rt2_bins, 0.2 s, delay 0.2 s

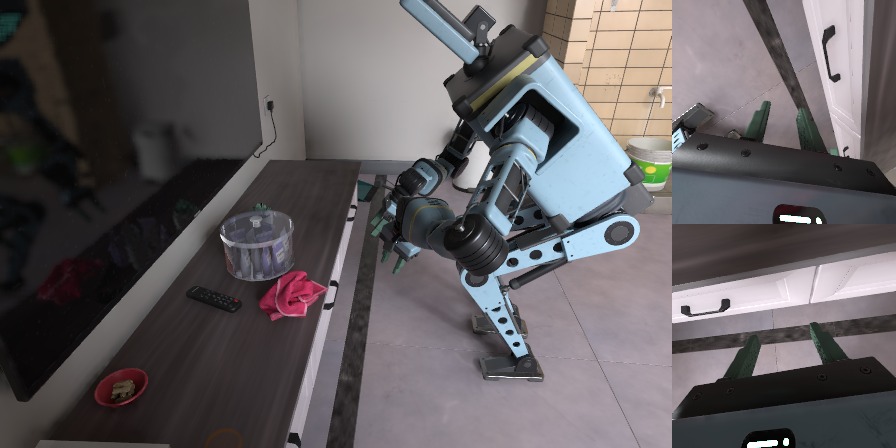R 474 -92 428, 59 5 -81, 8 -100 -1, 70. L 413 196 460, 25 -22 -94, 71 -62 34, 38. Base. Camera 404 1343 1182, 13 -88 -46, -99 -13 -3

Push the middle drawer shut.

1 128 128 128 128 128 128 93 128 128 128 128 128 128 168 128 128 128
